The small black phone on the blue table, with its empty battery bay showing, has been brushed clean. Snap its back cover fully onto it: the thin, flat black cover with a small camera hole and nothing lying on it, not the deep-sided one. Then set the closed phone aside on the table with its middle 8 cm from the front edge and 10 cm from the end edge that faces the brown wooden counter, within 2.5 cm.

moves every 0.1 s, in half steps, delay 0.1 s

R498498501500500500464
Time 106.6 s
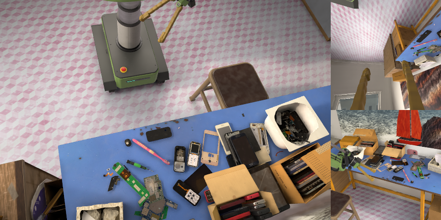C566 R509678404440568458563509423096e491549528

R502506487502502496500
R506520464508506491500
R507532441513508484500
R507538428514510480500
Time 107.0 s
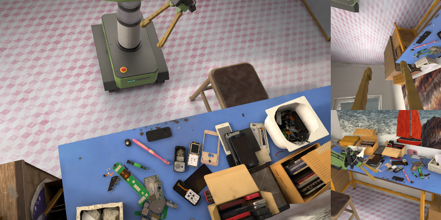C566 R510682398442573463562509422082e493549523

R509540421516512479500
R512546413518514474500
R511548411518514472500
R511546417519514470500
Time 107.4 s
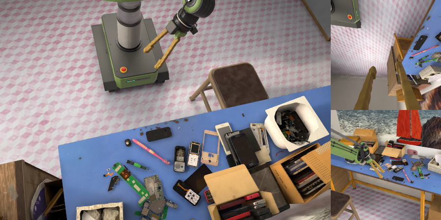C566 R512692379454586479555509417060e499554504

R512548421518512469500
R510546423515512469500
R510546428515512469500
R511544433515512469500
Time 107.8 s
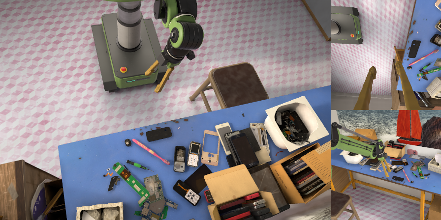C566 R515703362473596496548510413060e500563483

R510542438514512467500
R510542441514512467500
R508540445513512466500
R508538451513512466500
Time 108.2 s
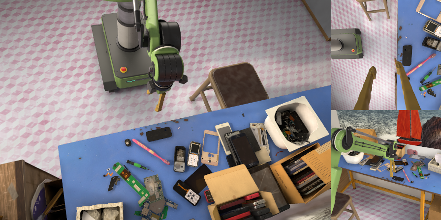C566 R517714348498600509542510410060e497574465

R508536457511512467500
R509534458510510465500
R507530465508510464500
R505528469508510464500
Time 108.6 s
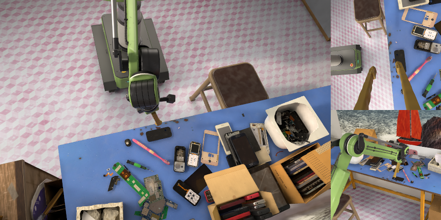C566 R519722338524595517537508407060e492586451

R508524472507510465500
R506522476506510464500
R506518482504510465500
R504514483504508468500
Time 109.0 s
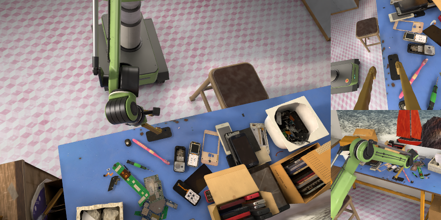C566 R521728332550584520531504405060e485597441

R504508489504506470500
R502506493503506476500
R502502496500504484500
R500498497499502493500
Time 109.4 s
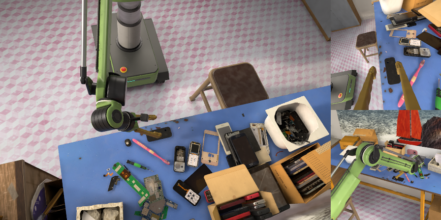C566 R522731329567572519527500404060e480605436

hold
hold
R500498503
hold
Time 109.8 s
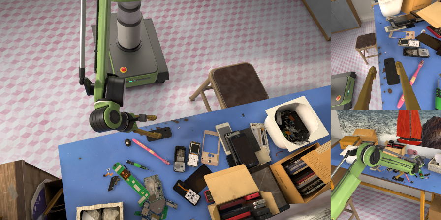C566 R522731329568571518526500404060e479606435

hold
R500496503
hold
R500496503
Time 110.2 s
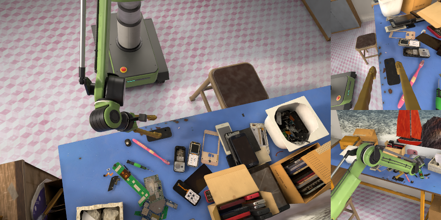C566 R522730329568571518526500404060e479605435

hold
hold
R512518495
R522540489
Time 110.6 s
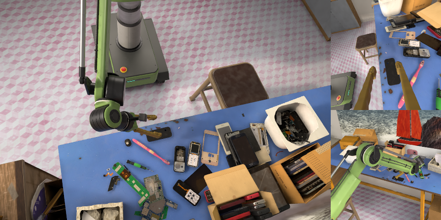C566 R522731329568571518526500403060e479605435

R522548489
R515544493500498500500
R507536496
R503526497500500500500
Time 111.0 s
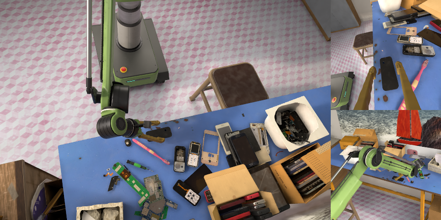C566 R526741327568571519527500404060e481613431

R500512503
hold
hold
R501502502498500501481
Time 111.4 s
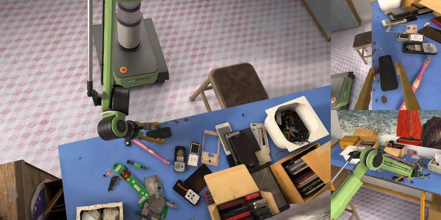C566 R527744327568571519527501404060e481616429

hold
hold
R501502502499500498500
R502502499
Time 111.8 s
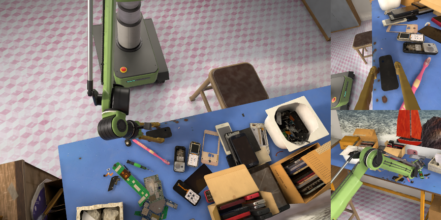C566 R526743327568571520527501404050e482615429

hold
hold
hold
R502502499497500500495
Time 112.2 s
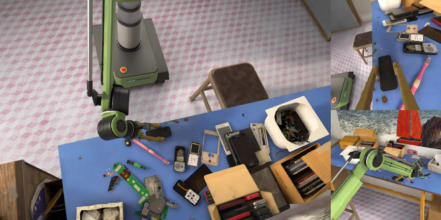C566 R526743327568571520527501404044e481616429

hold
hold
hold
hold
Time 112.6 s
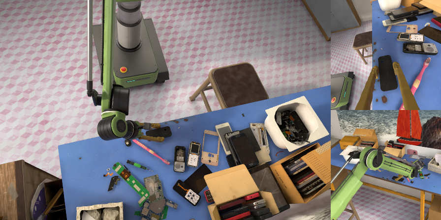C566 R526743327568571520527501404044e481616429

R502488499498502501500
R502474499498506501500
R503470500499516498500
R502472496499526498500
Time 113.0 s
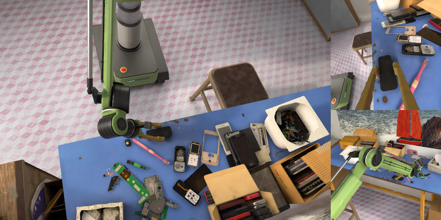C566 R527740327568571517524500403044e482613431

R503474495500532500500
R505474493500536500500
R507476489499538498500
R510478487499538498500
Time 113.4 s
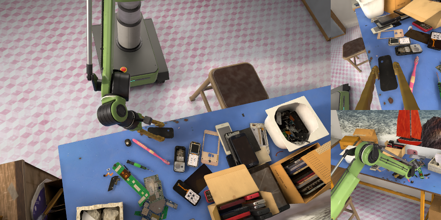C566 R528735325570571499498500400044e481604436

R514482485500536500500
R514486483500536500500
R514488483498538501500
R514492483498538501500
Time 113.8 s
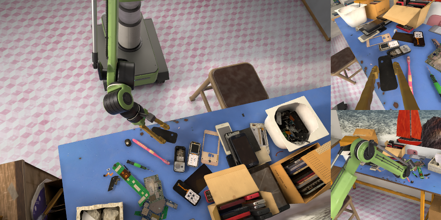C566 R531732321568571480471500404044e483597441

R516494481499536498500
R514496480499536498500
R513496481500538500500
R514496483498538501500
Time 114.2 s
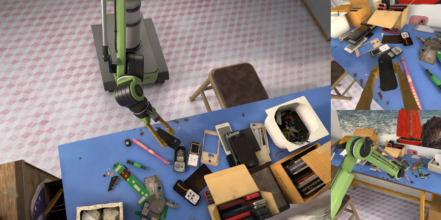C566 R534732316559571461445501416044e487593445

R516498481498536501500
R514498480500536500500
R514498483500536500500
R514498483498538501500
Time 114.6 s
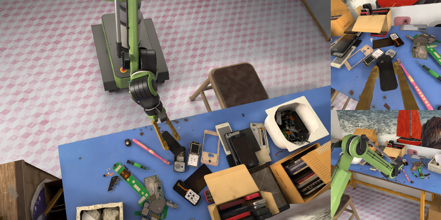C566 R538732312546571447424501435044e493590447

R514498483498538501500
R514498483500536500500
R514498483500536500500
R516498481500538500500
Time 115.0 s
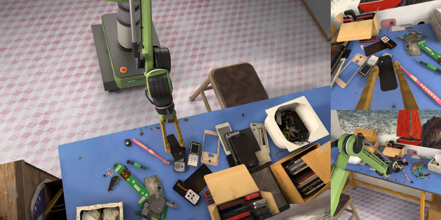C566 R541732307529571436409501459044e500590449

R514498483500538500500
R513498484500538500500
R514498483498538501500
R514500483498536501500
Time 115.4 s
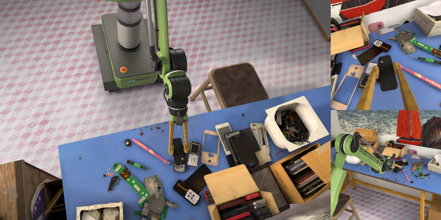C566 R544732303510571431401500486044e508592449

R514500485499532498500
R511498488499528498500
R503498495500516500500
hold
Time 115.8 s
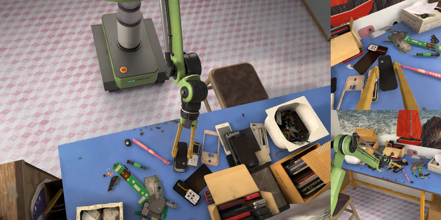C566 R547733300494571430400500509044e515595448

hold
R501496502
hold
hold
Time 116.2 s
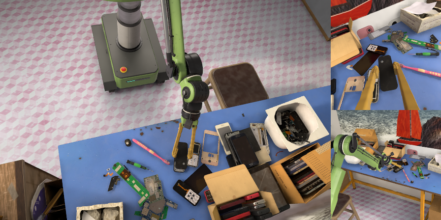C566 R547732300494571430400500509044e516596448

R500516497
R498532494500498500500
R499534496
R500524500
